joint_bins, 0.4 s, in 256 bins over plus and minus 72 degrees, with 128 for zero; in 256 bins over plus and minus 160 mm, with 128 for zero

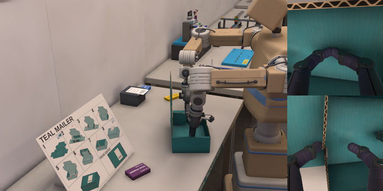R joints 90 14 -104 94 -66 1 74, 373 -90 852, -2 17 -98, -8 98 17, 44, tips 0 -30 146, 0 30 147. L joints 91 3 -116 98 -55 -11 97, 352 38 816, 11 -18 -98, -8 98 -19, 0, tips 0 0 143, 0 -10 145. Torso joints 502. Base. Camera 353 1469 1662, 14 -91 -40, -99 -14 -3

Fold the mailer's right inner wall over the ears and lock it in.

127 114 122 117 120 126 131 58 128 133 128 128 123 128 128 128 128 128 128 128 128 0 128 128 128 128 128 128 128 128 128 128
